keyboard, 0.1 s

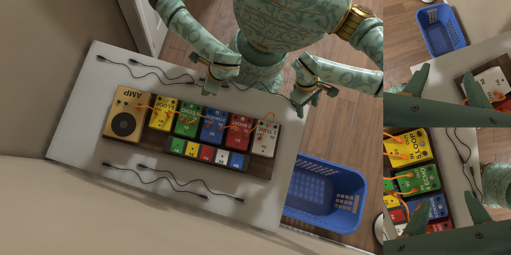R 55 919 314, -19 98 4, 27 1 96, 58. L 415 962 237, 33 85 -42, -78 -1 -63, 58. Base. Camera 1944, 0 98 17, 100 0 0

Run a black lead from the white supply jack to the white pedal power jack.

R> d4 f11 w15 i1 j1 L> d4 f24 w15 k4 l4
